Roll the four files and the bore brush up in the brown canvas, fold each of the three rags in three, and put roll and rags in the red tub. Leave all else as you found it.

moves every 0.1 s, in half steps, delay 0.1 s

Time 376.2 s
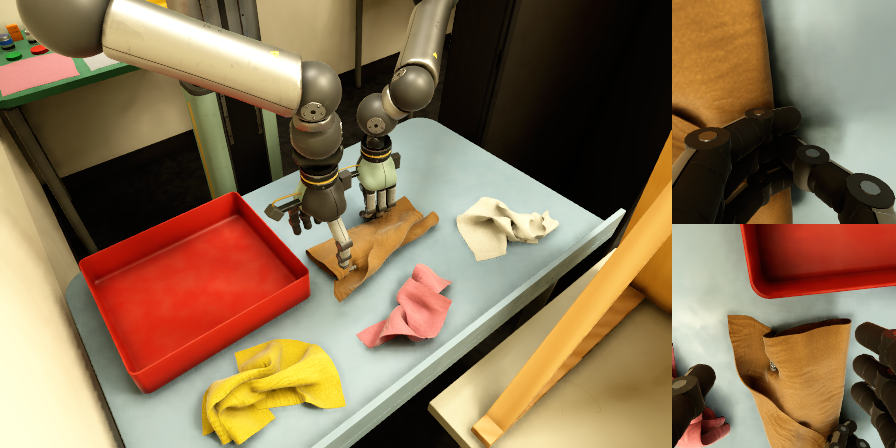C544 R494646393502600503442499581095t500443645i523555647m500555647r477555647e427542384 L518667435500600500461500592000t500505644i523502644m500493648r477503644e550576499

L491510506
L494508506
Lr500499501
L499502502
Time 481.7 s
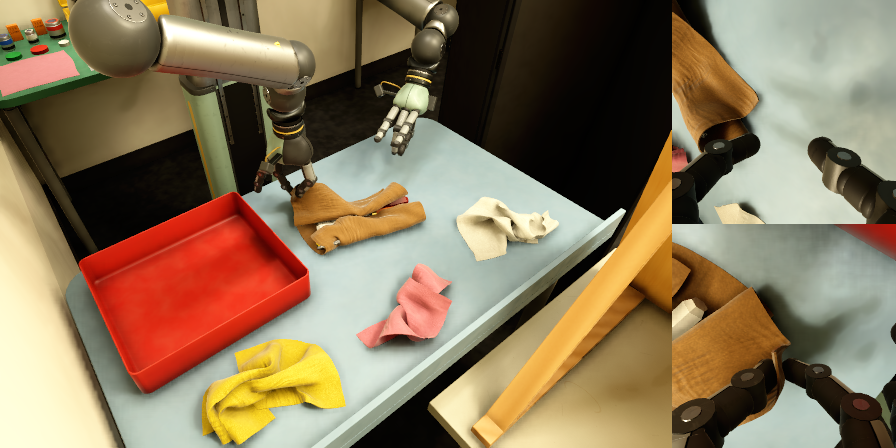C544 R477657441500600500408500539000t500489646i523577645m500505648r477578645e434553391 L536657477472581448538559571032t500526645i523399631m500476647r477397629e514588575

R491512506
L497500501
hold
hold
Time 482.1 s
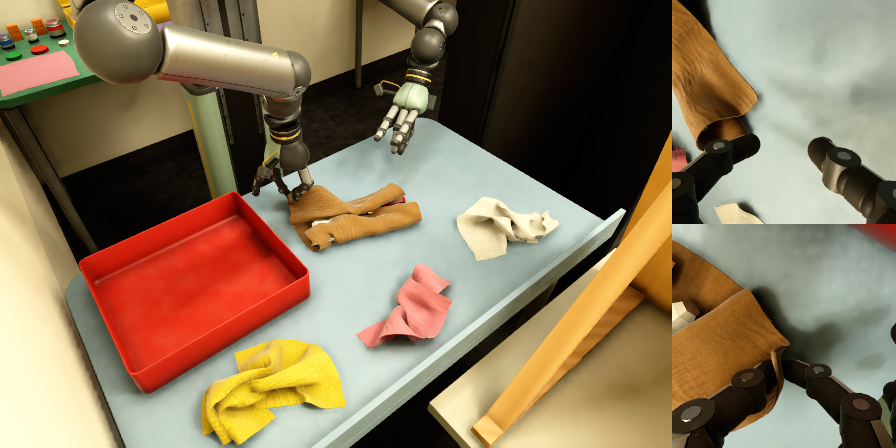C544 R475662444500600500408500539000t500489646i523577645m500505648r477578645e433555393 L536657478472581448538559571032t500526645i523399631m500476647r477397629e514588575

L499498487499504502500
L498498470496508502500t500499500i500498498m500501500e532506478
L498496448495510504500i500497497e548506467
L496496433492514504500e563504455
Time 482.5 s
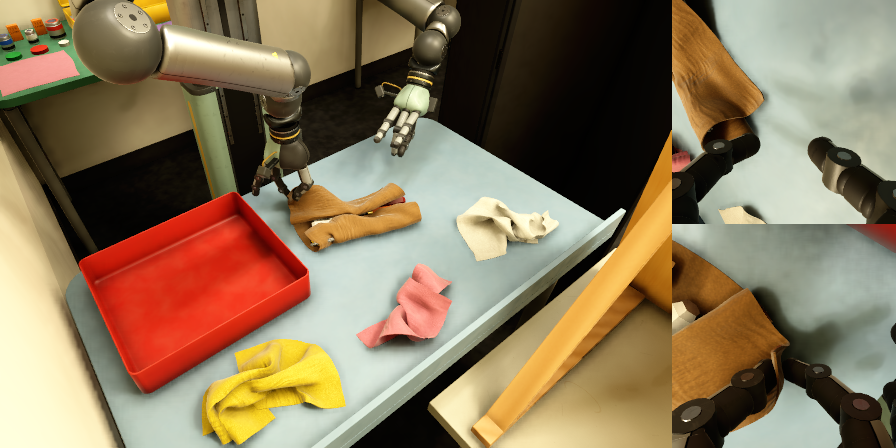C544 R475662444500600500408500539000t500489646i523577645m500505648r477578645e433555393 L535657475470580448539560570032t500526645i523399631m500476647r477397629e517589573

L496498426492516504500e559508440
L494498426492516504500i500498498m500501500
L490496431493512503500i500497497
L487496443496508502500
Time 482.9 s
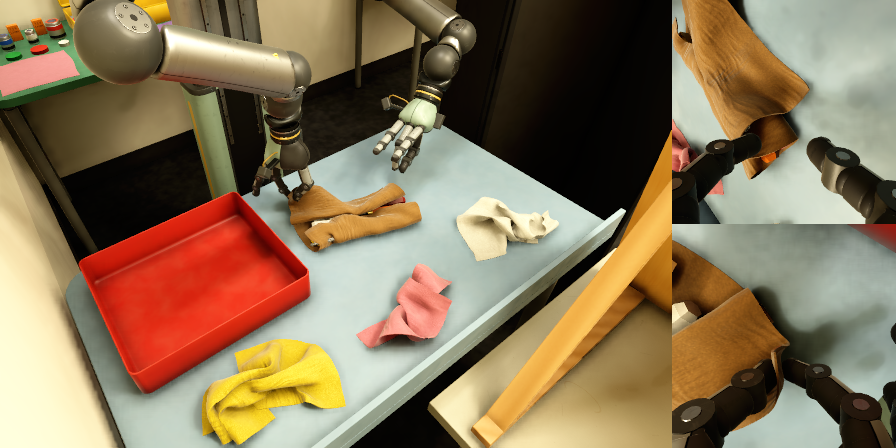C544 R475662444500600500408500539000t500489646i523577645m500505648r477578645e433555393 L535657461463577448544564563031t500525645i523400631m500477647r477397629e528591561

L486498460
L484500473
L484502480
L485502483
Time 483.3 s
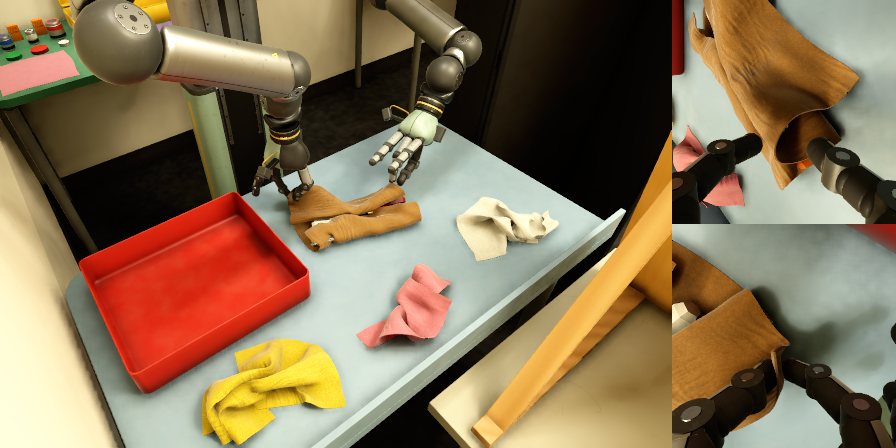C544 R475662444500600500408500539000t500489646i523577645m500505648r477578645e433555393 L532657450459575448546567559030t500525645i523400631m500477647r477397629e530592552

L488500485
L487500487
L486500488
L488498490
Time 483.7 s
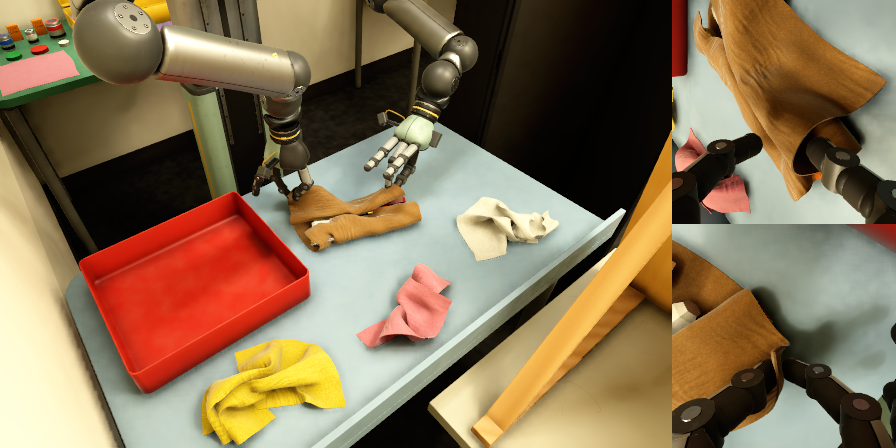C544 R475662444500600500408500539000t500489646i523577645m500505648r477578645e433555393 L530658446459575448546567559030t500525645i523400631m500477647r477397629e529593550

L491498492
L493498496
hold
hold
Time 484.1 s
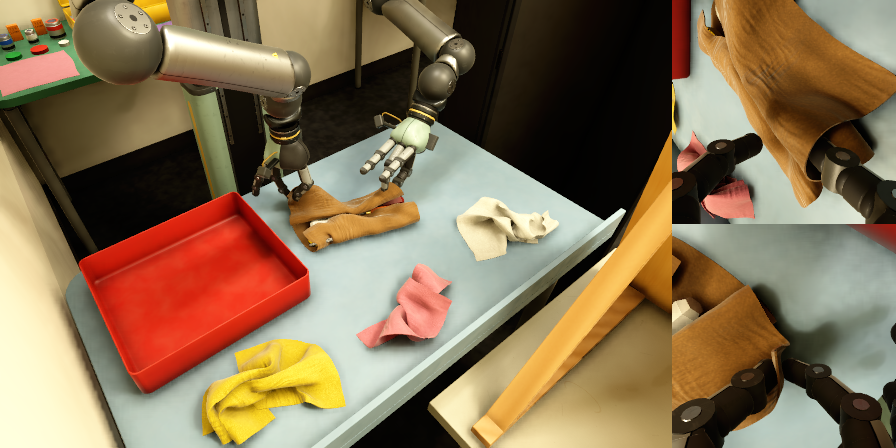C544 R475662444500600500408500539000t500489646i523577645m500505648r477578645e433555393 L528658444459575448546567559030t500525645i523400631m500477647r477397629e528594548

hold
hold
hold
Lt500497500i500498498m500504500
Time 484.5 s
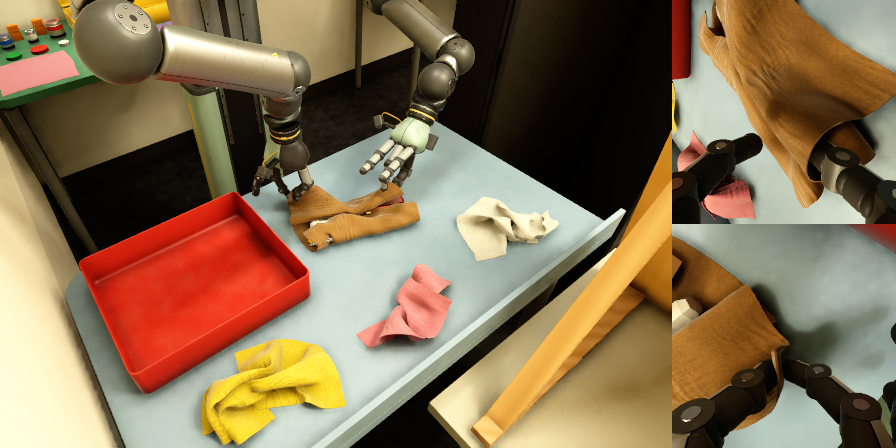C544 R475662444500600500408500539000t500489646i523577645m500505648r477578645e433555393 L528658444459575448546567559030t500525645i523400631m500477647r477397629e528594548

Lt500495500m500505500
Lm500505500
Lt500495500i500497497m500505500
L497498501t500495500m500505500
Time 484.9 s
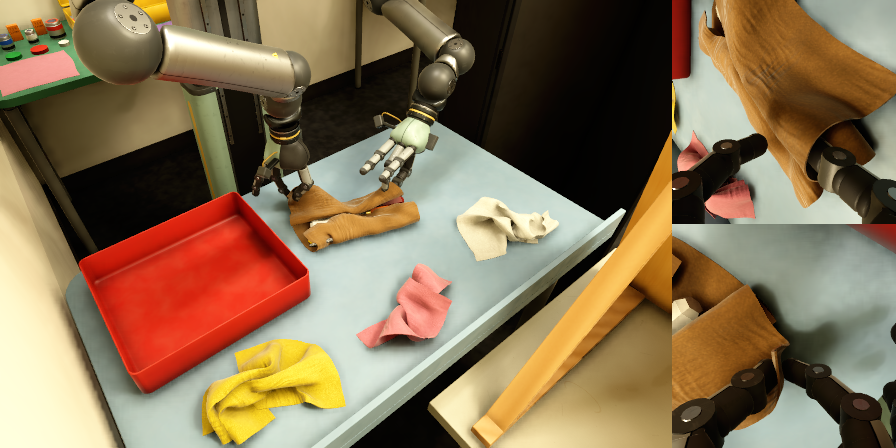C544 R475662444500600500408500539000t500489646i523577645m500505648r477578645e433555393 L528658444459575448546567559023t500522645i523401632m500482647r477397629e528594548

Lt500495500m500505500
Lt500495500m500505500
Lt500495500m500505500
Lt500495500m500505500
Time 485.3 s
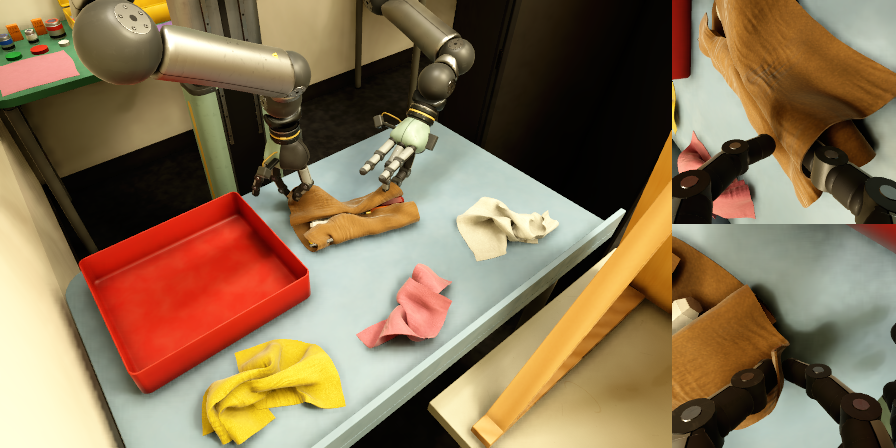C544 R475662444500600500408500539000t500489646i523577645m500505648r477578645e433555393 L528658444459575448546567559012t500517645i523401632m500487647r477397629e528594548

Lt500495500m500505500
Lt500495500m500505500
Lt500495500m500506500
Lt500495500m500506500
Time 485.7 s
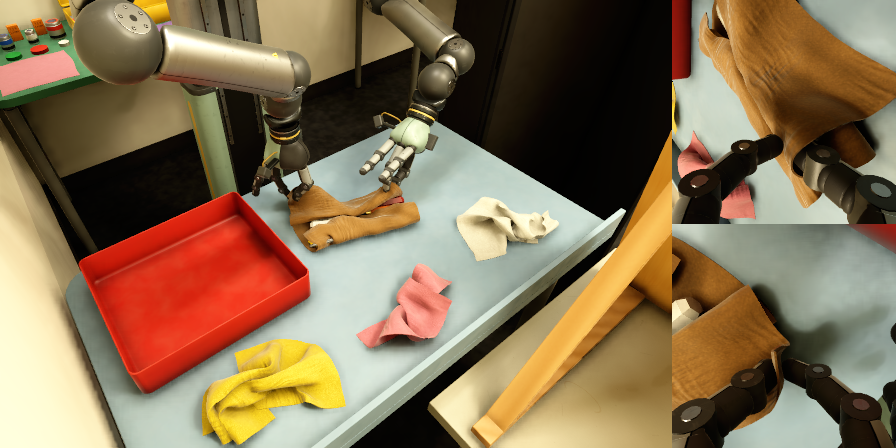C544 R475662444500600500408500539000t500489646i523577645m500505648r477578645e433555393 L528658444459575448546567559001t500511645i523401632m500493647r477397629e528594548

Lt500494500m500507499
Lt500497499m500505498
Lt500489495i500498498m500517492r500502502
Lt500481490i500501501m500529483r500505504
Lt500476487i500504503m500536477r500506505
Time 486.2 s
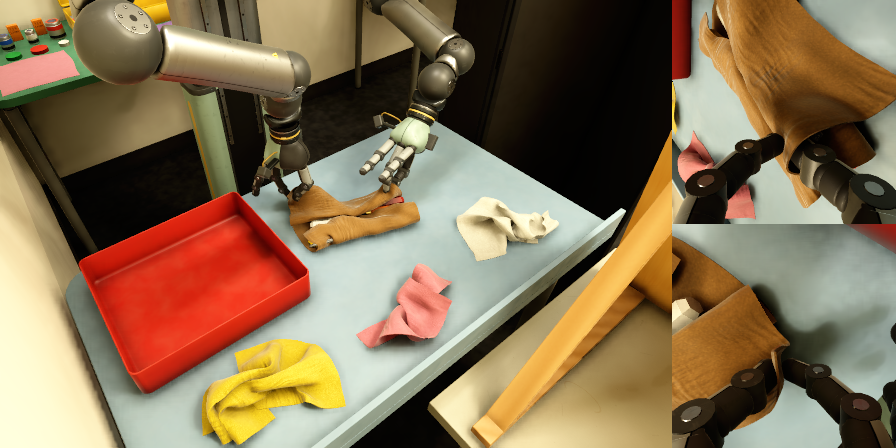C544 R475662444500600500408500539000t500489646i523577645m500505648r477578645e433555393 L528658444459575448546567559000t500510646i523401633m500493648r477397629e528594548

Li500506504r500506505
Li500506504r500506505
Li500507504r500506505
Li500507504r500507505
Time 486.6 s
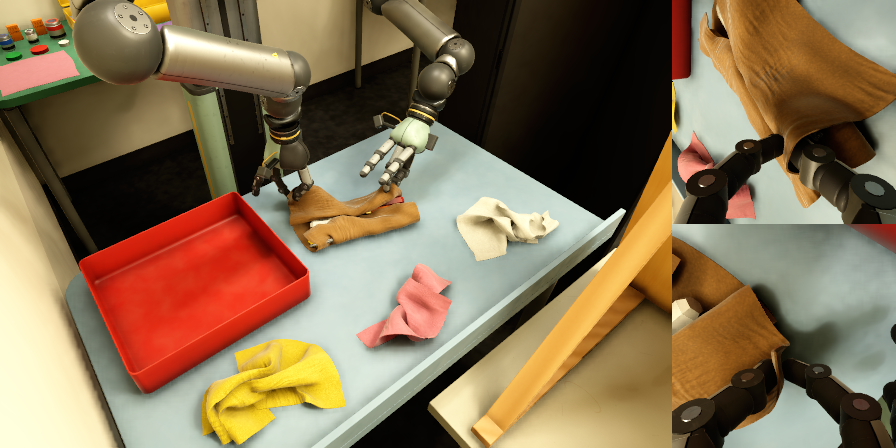C544 R475662444500600500408500539000t500489646i523577645m500505648r477578645e433555393 L528658444459575448546567559000t500510646i523408637m500494648r477404635e528594548

Li500507504
Li500507504
Li500507504r500502501
R500492500 L499494502i500507503r500503501
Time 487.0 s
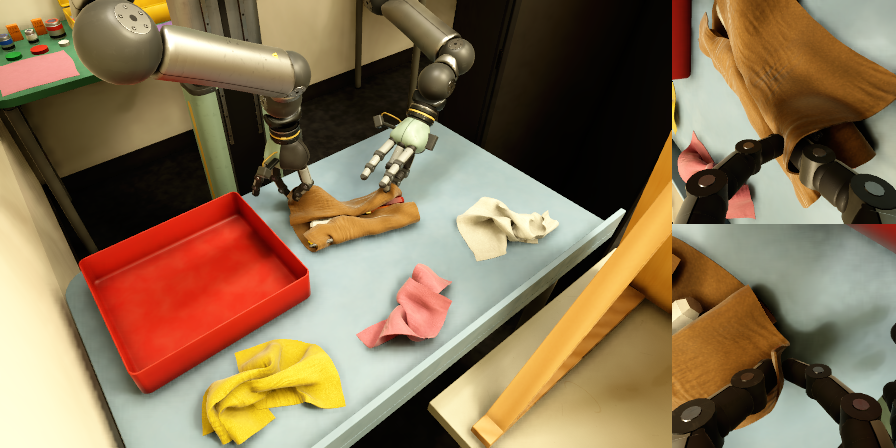C544 R475662444500600500408500539000t500489646i523577645m500505648r477578645e433555393 L528658444459575448546567559000t500510646i523415642m500494648r477411640e528594548

R499480497 L499486502i500505502r500503502
R499466494 L499478504r500504502
R499454490 L500470507r500505502
R501452491 L501468510r500502501e517492514
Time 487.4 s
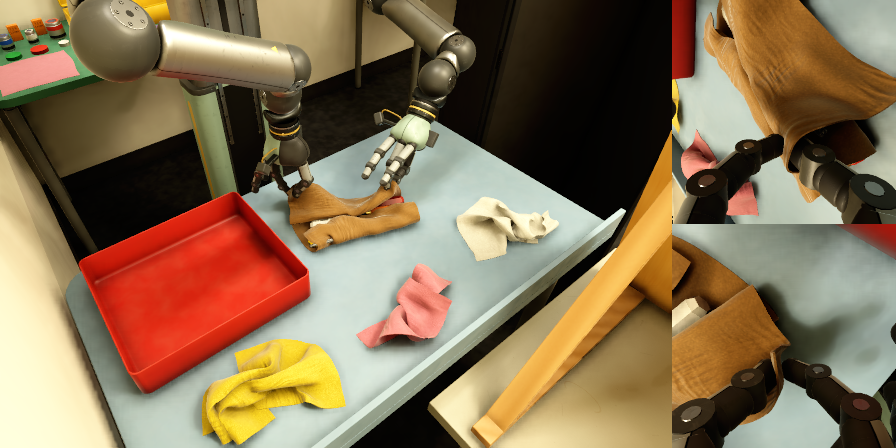C544 R475658443500600500408500539000t500489646i523577645m500505648r477578645e433553391 L528655444459575448546567559000t500510646i523422645m500494648r477414642e529593549

R500460493 L499474512r500503501e523490515
R497474498 L499484516r500504502e518490517
R494488506 L498492521r500504502
R490496512 L497496527r500503501
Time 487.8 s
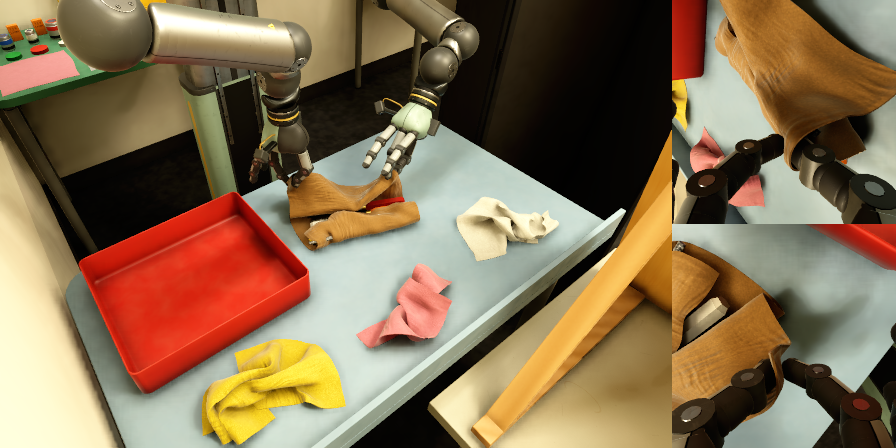C544 R475650441500600500408500539000t500489646i523577645m500505648r477578645e433549389 L528650447459575448546567559000t500510646i523422645m500494648r477419644e532592553

R484500521 L492498533
R482500524 L489498538
R482498524 L491498539
R482502524 L491504539
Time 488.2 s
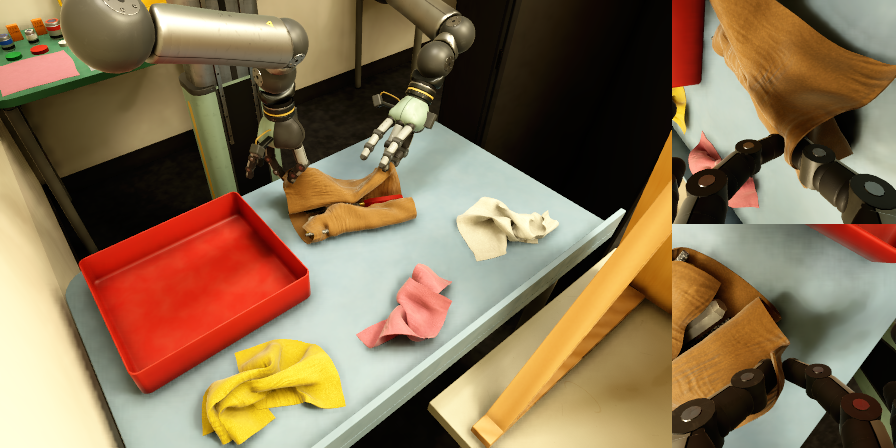C544 R473649444500600500408500539000t500489646i523577645m500505648r477578645e433550390 L527650452459575448546567559000t500510646i523422645m500494648r477422645e531590559

R483510522 L489514538
R486520522 L488524540
R488526521 L488536540
R488526521 L488538536
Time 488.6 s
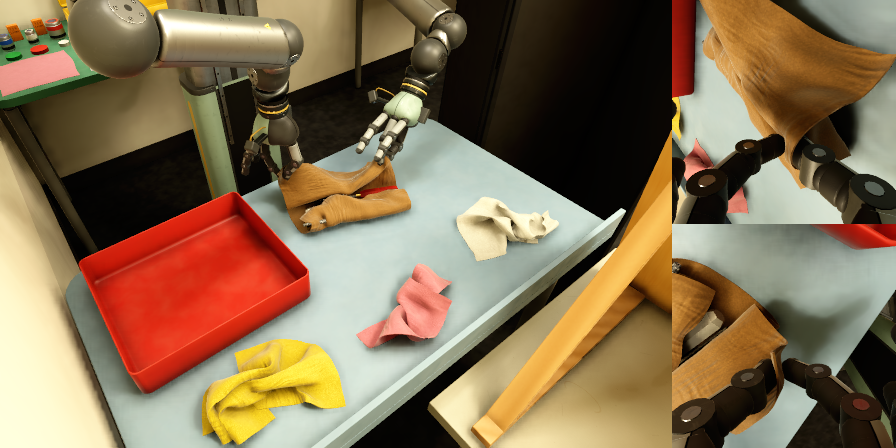C544 R470652450500600500408500539000t500489646i523577645m500505648r477578645e434553391 L525653462459574448546567559000t500510646i523422645m500494648r477422645e528588567

R492522516 L491530525
R494514508 L493518514
L496508507
R497500501
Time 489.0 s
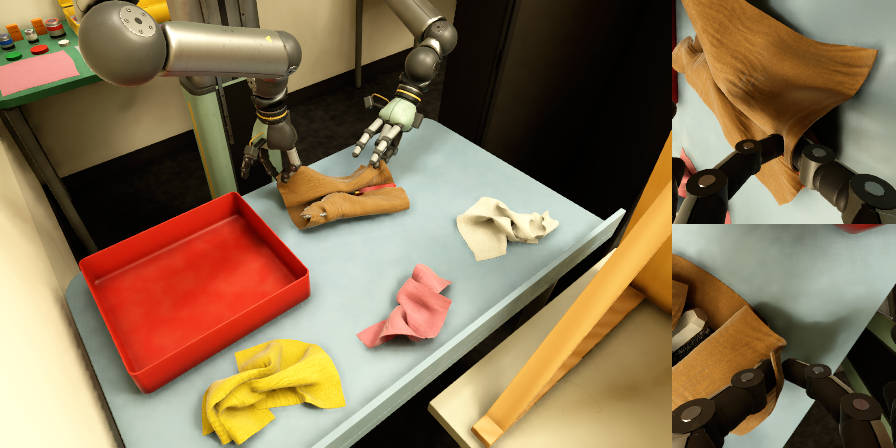C544 R468657453500600500408500539000t500489646i523577645m500505648r477578645e434557394 L523659467459574448546567559000t500510646i523422645m500494648r477422645e525588570

hold
hold
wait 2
R501510496t500514493i500503499m500478487r500502499
R503518492t500503496i500511494m500493494r500511495
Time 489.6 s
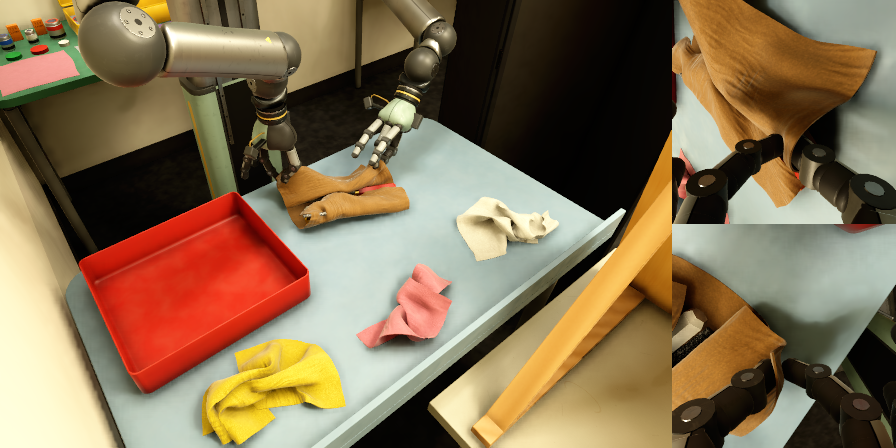C544 R468657453500600500408500539000t500489646i523577645m500505648r477578645e433557394 L523660467459574448546567559000t500510646i523422645m500494648r477422645e525588571

R501512496t500491499i500518490m500511498r500516491
Rt500486500i500514492m500517499r500518489
Rt500485501i500513491m500519501r500513491
Rt500491500i500509493m500511501r500510492
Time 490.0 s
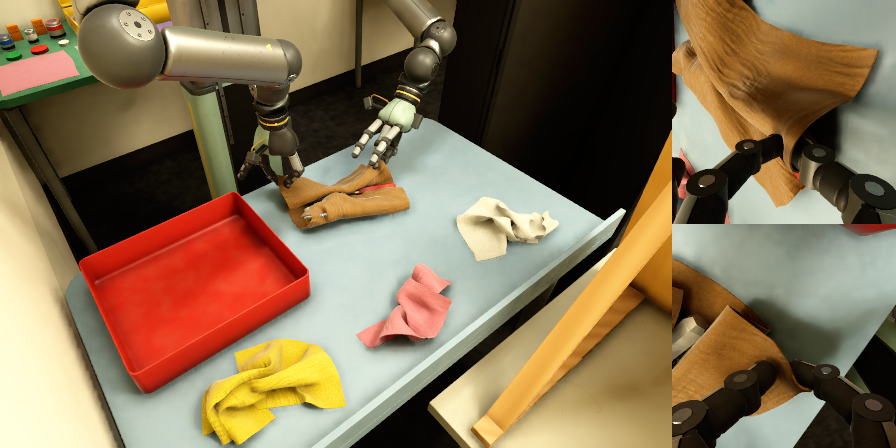C544 R469659452500600500408500539011t500484644i523593637m500512646r477593637e433558394 L523660467459575448546567559000t500510646i523422645m500494648r477422645e525588571

Rt500496500i500507494
Rt500499500
Ri500502498
Ri500502498
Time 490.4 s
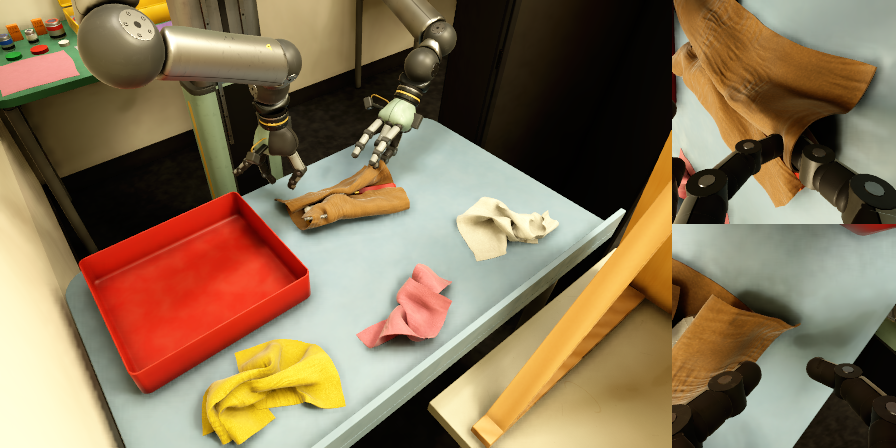C544 R469659452500600500408500539030t500475645i523601631m500523647r477602630e433558394 L523660467459575448546567559000t500510646i523422645m500494648r477422645e525588571

hold
Ri500503497
hold
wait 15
R497490498500504500500
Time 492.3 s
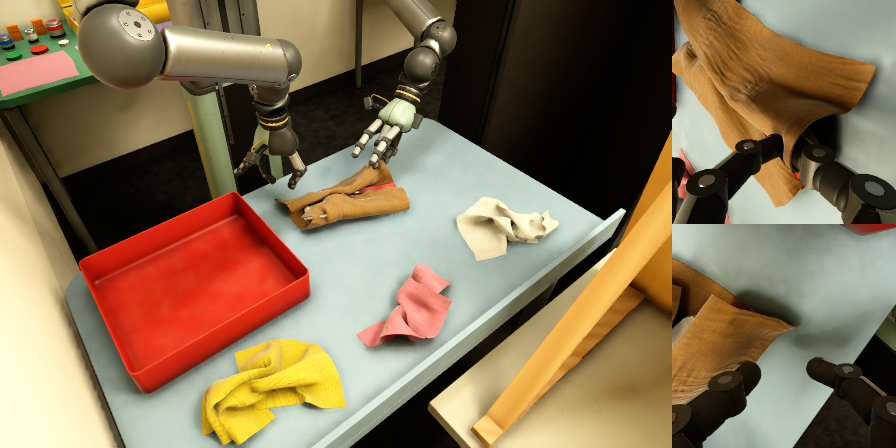C544 R469659452500600500408500539030t500475645i523601631m500523647r477602630e433558394 L523660467459575448546567559000t500510646i523422645m500494648r477422645e525588571

R496480495500506500500 L500500500
R497470491500510500500 L503502499
R498462489500512500500 L504504501
R499464487500516500500 L504504501
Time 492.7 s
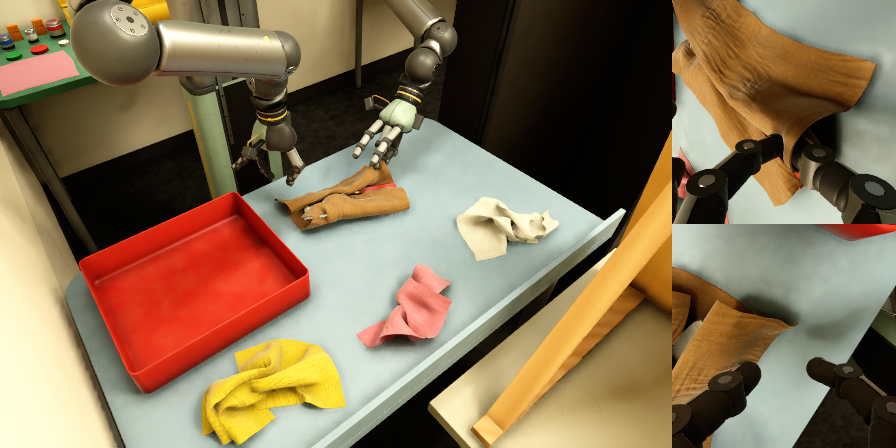C544 R468655450500600500410500544030t500475645i523601631m500523647r477602630e432556393 L524660467459574448546567559000t500510646i523422645m500494648r477422645e525588570

R498470489500516500500 L506502499
R499476490500516500500 L506500499
R502484489500518500500e498486492 L506500502
R504488491501520498500e496488492 L506500502501502498500
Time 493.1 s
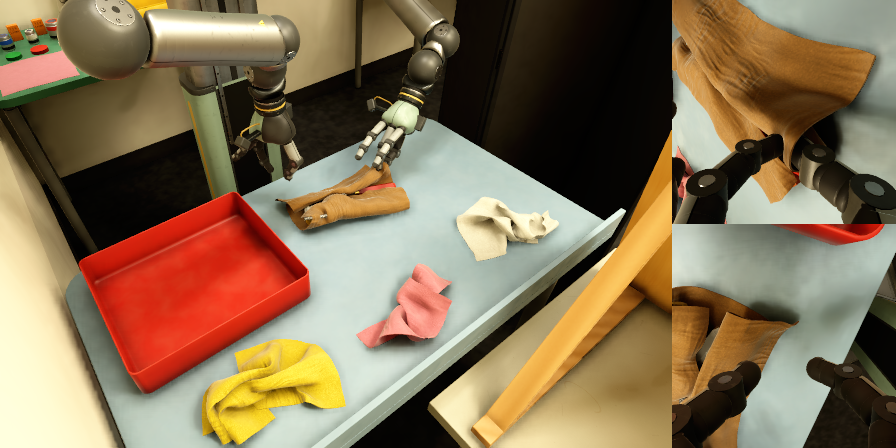C544 R469649448500600500416500555030t500475645i523601631m500523647r477602630e431552390 L525661467459574448546567559000t500510646i523422645m500494648r477422645e526588570

R505490489499522497500 L508500503502502497500
R503490488499524497500 L508500503502502497500
R503490488501526498500 L508500503502502497500
R506490487501526498500 L508500503505504496500
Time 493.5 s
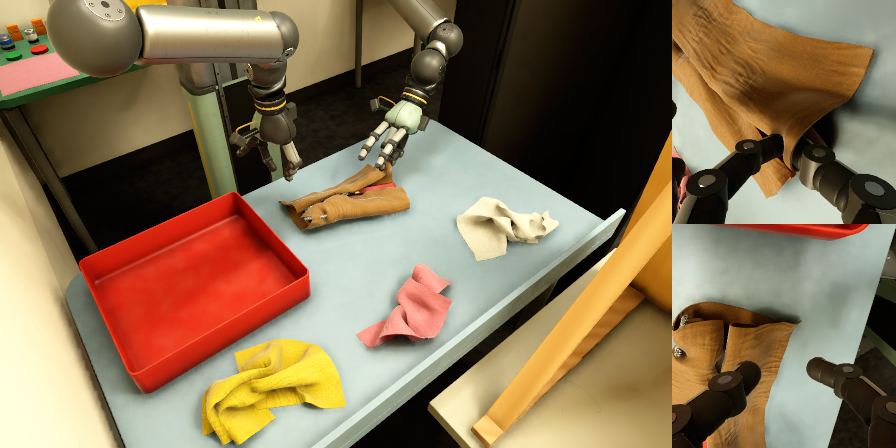C544 R470647446501600500425501567030t500475645i523601631m500523647r477602630e429551389 L527661467459576449548565559000t500510646i523422645m500494648r477422645e528588569

R506492487502526497500 L508500503505504496500
R506492487502528497500 L511500502505504496500
R506492487502530497500 L509500504506504494500e508502488
R506492487502530497500 L509500504506504494500
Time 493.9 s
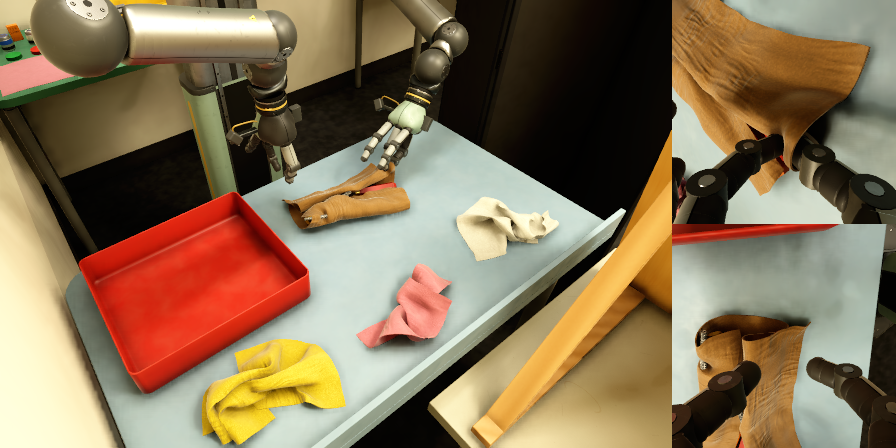C544 R472645442503600501443501582030t500475645i523601631m500523647r477602630e426550387 L530662468460579454552561560000t500510646i523422645m500494648r477422645e530587567

R506494487502530497500 L508498503503504495500
R505496489502530497500 L509498504506502494500
R507496490502530497500 L509498504506502494500
R507496490503530495500 L508498503505502496500
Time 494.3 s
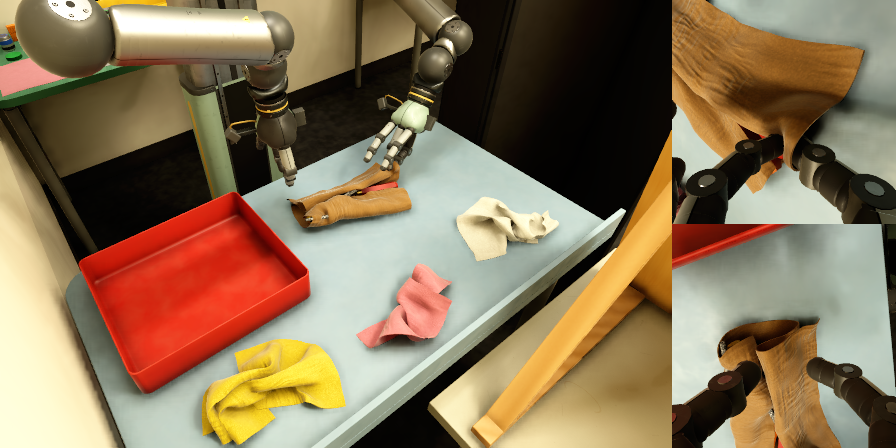C544 R473644440506600502461500592030t500475645i523601631m500523647r477602630e422550387 L532662469462582457555557561000t500510646i523422645m500494648r477422645e532587566

R507496490503528495500 L508500503504502498500
R504496491503528495500 L506500502502502497500
R504498491505528496500 L505498503502502497500
R504498491505526496500 L505498503504502498500
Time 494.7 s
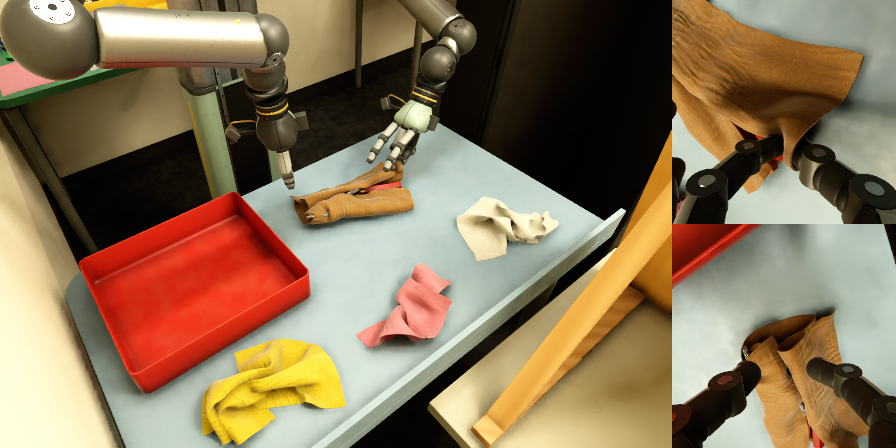C544 R475643437510599503482499598030t500475645i523601631m500523647r477602630e418550386 L534662469463584460557554562000t500510646i523422645m500494648r477422645e534587565

R506498492505526496500 L506498502504500498500
R504500493505528496500 L506498502502500497500
R503500492506530494500 L506498502502500497500
R504500491506530494500 L508498503502500497500
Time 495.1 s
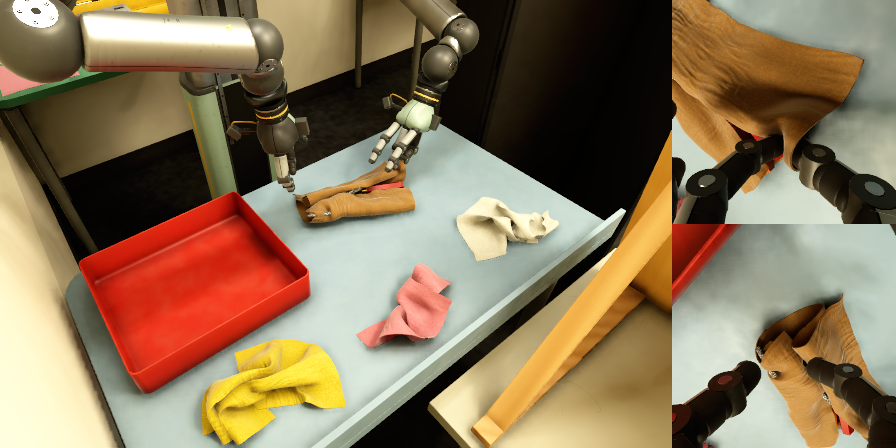C544 R477643435513599505505495600030t500475645i523601631m500523647r477602630e413551386 L535662470465586463559551562000t500510646i523422645m500494648r477422645e535587564

R504500493507530493500e475498498 L506498502502500497500
R504500493509530494500 L505498503
R504500493510532492500 L505498503502500497500
R504500493510532492500 L505498503
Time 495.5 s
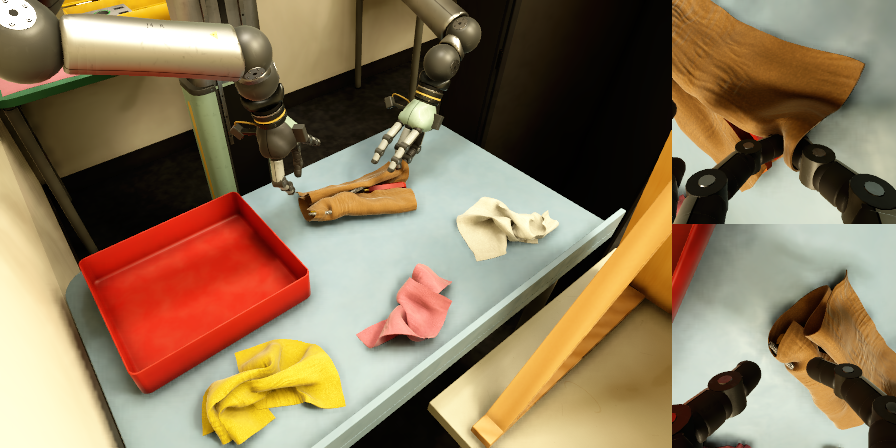C544 R478643433519598507527488595030t500475645i523601631m500523647r477602630e408551386 L537662470466587464560550563000t500510646i523422645m500494648r477422645e536587563

R506500492510532492500 L506498502503500499500
R504500493512532493500 L506500502503500499500
R503500492512532493500 L506500502502500497500
R504500493513530492500 L505498503502500497500
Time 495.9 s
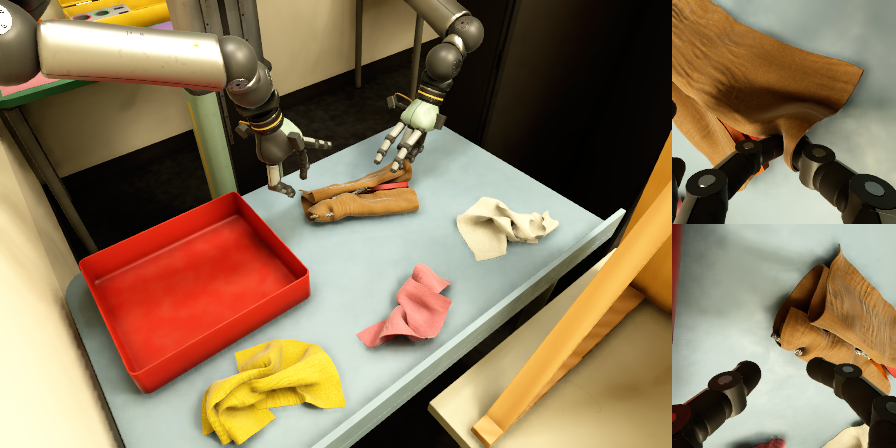C544 R479644432525596509547480586030t500475645i523601631m500523647r477602630e400552387 L538662470467588465560548564000t500510646i523422645m500494648r477422645e538586563

R504500493513530492500 L505496503e516492498
R504500493514530493500 L504498501501500498500e522488500
R503502495513528494500 L506498502502500497500e520490499
R503502495513526494500 L505498503
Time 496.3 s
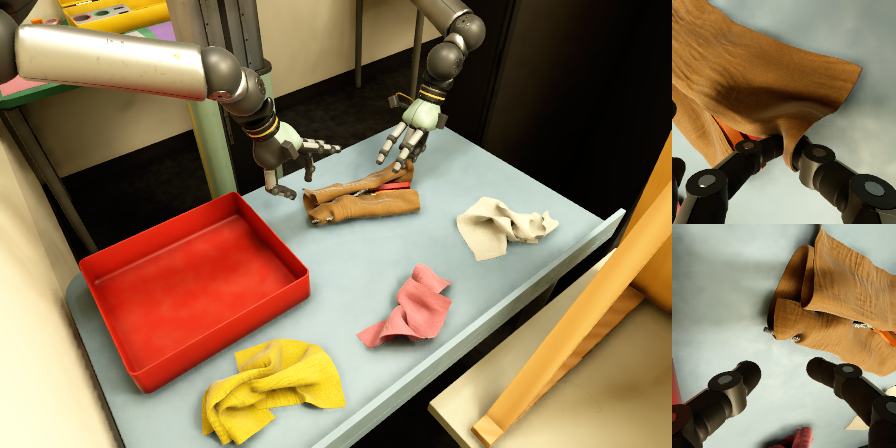C544 R481644430534593512565467568030t500475645i523601631m500523647r477602630e393553388 L540662470469589467561546565000t500510646i523422645m500494648r477422645e540585563

R503500495513526494500 L506498502501500498500
R502500497513524494500 L503498502501500498500
R502500497512522493500 L503498502
R502500497511520495500 L503500502501500498500
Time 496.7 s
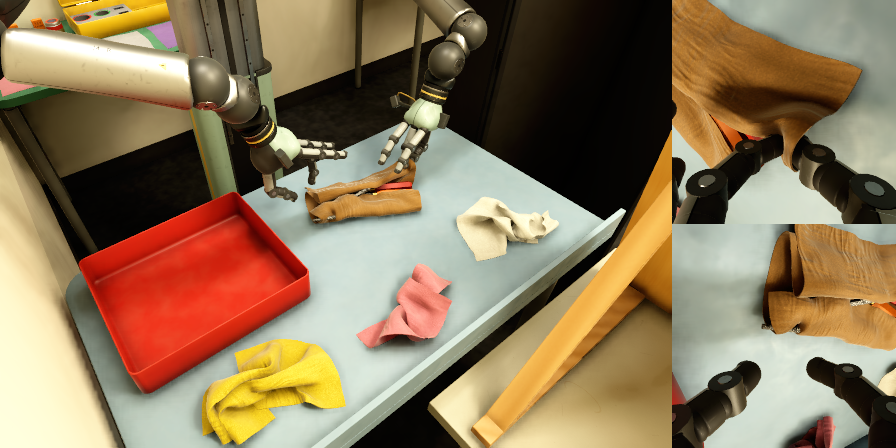C544 R482644428540591515575459551030t500475645i523601631m500523647r477602630e388554390 L541662470470590468562544565000t500510646i523422645m500494648r477422645e542584563

R502500497511518495500 L503500502
R502500497511516495500 L503498502501500498500
R501500498509514497500
R501500498507512497500
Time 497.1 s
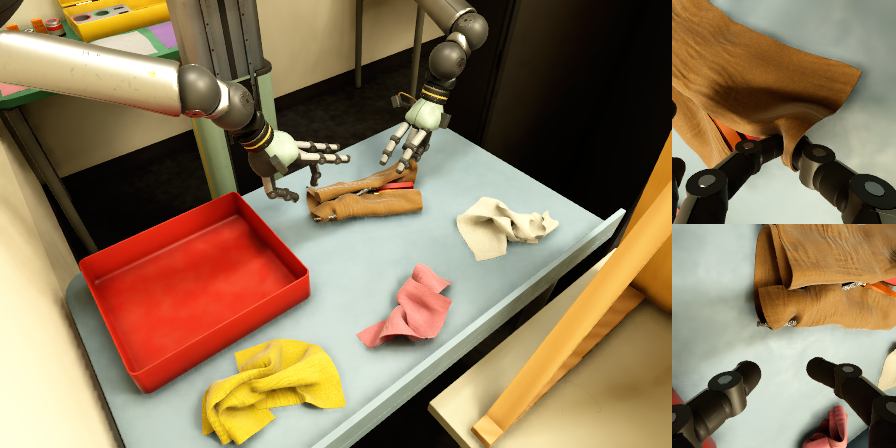C544 R483644428545588516580453537030t500475645i523601631m500523647r477602630e384554391 L542662471471590469562543566000t500510646i523422645m500494648r477422645e542584562

R501500498506510499500 L501500503
R500500500506506499500 L501500503501500498500
R499500502503504499500 L502498501
hold
